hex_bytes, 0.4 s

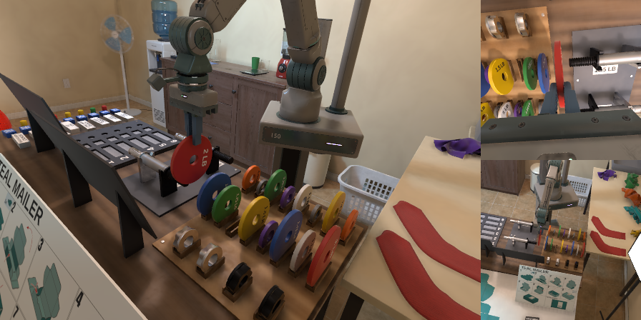R -94 262 594, 1 100 1, -77 0 64, 10. Base. Camera 471, 3 47 88, 100 -7 0

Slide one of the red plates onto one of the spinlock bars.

82B863B97800800800FFF800800800
